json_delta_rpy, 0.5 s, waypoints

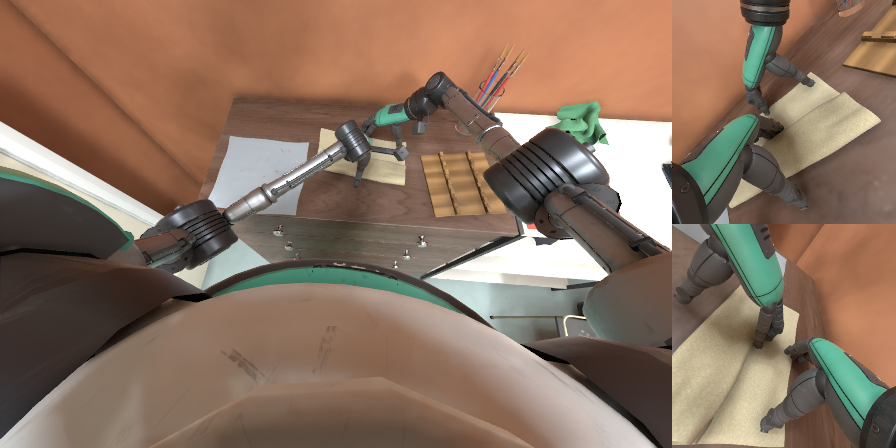R 594 -55 166, 2 -1 -100, 25 97 0, 96, tips 15 -12 123, 21 106 124, 4 106 125, -13 107 122, -28 104 102. L 485 1 170, -6 0 -100, -99 9 6, 96, tips 15 12 123, 21 -105 124, 3 -106 125, -12 -107 122, -27 -101 104. Base. Head 9 66. Camera 71 9 720, 38 6 -92, 15 -99 0

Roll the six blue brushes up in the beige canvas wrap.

{"right": {"position": {"x": -1.2, "y": -0.9, "z": -4.4}, "rotation": {"roll": -0.9, "pitch": 0.5, "yaw": -0.1}, "thumb": {"thumb_x": 0.1, "thumb_y": 0.1, "thumb_z": 0.2}, "index": {"index_x": -0.1, "index_y": 0.0, "index_z": 0.1}, "middle": {"middle_x": -1.0, "middle_y": 0.9, "middle_z": 1.1}, "ring": {"ring_x": 0.1, "ring_y": -0.4, "ring_z": 0.0}, "little": {"little_x": 0.1, "little_y": -0.3, "little_z": 1.0}}, "left": {"position": {"x": -9.5, "y": 0.8, "z": -0.2}, "rotation": {"roll": 0.0, "pitch": 0.1, "yaw": 0.0}, "thumb": {"thumb_x": 0.4, "thumb_y": -0.4, "thumb_z": -0.1}, "index": {"index_x": 0.0, "index_y": -0.9, "index_z": -0.1}, "middle": {"middle_x": -0.1, "middle_y": -0.1, "middle_z": -0.1}, "ring": {"ring_x": -0.1, "ring_y": -0.1, "ring_z": -0.2}, "little": {"little_x": -0.8, "little_y": -3.1, "little_z": -2.2}}, "base": {"forward": 0.0, "left": 0.2, "turn_left": 0.0}, "head": {"pan": -0.2, "tilt": -0.1}}
